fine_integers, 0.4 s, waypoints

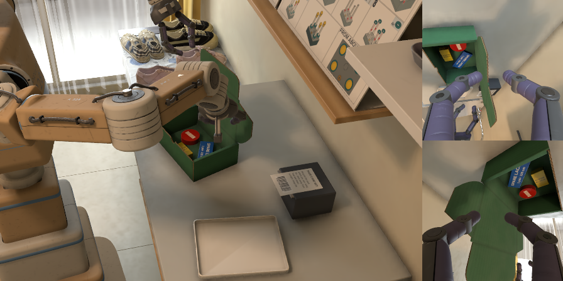R 518 -216 1043, 35 49 -80, -89 45 -11, 33, tips 0 -25 146, 0 24 146. L 519 85 1090, 36 -42 -83, 92 32 24, 28, tips 0 22 146, 0 -22 146. Base. Camera 92 -1188 1873, 29 71 -65, 93 -36 2
51845,-21588,104254,-13662,21229,3139,3304,0,-2514,14562,0,2450,14641,51925,8484,108978,15578,20366,-1632,2792,0,2244,14620,0,-2209,14649,0,0,0

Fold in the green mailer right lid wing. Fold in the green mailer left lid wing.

57015,-26469,108102,-17005,16346,4001,2007,0,-1785,14422,0,1442,14392,52130,8101,108274,15498,20442,-1592,2764,0,2261,14623,0,-2278,14714,-3,-4,-3
